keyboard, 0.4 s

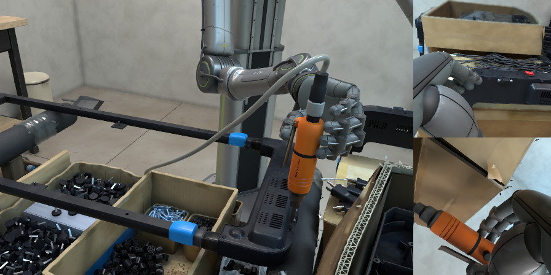R 152 237 465, -62 -2 -79, 78 4 -62, 38, tips 17 28 148, 25 84 149, 5 84 149, -14 84 145, -33 82 130. L 685 288 748, -65 76 -1, 11 10 99, 114, tips 18 13 147, 25 -124 148, 5 -124 149, -15 -125 145, -33 -123 122. Camera 596, 2 46 89, 100 -4 0

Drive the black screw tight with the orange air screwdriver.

R> f5 x15
